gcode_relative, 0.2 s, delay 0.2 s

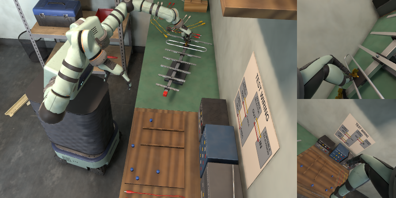R 484 -265 454, 0 0 -100, 100 0 0, 81, tips 13 -10 103, 18 89 104, 3 90 105. L 620 512 131, 13 4 -99, -99 3 -12, 0, tips 13 -33 104, 14 -44 106, 6 -37 53. Base. Camera 805 -862 1134, -21 62 -76, 95 31 -1

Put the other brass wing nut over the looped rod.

T2 G91 G1 X-2.0 Y0.7 Z0.1
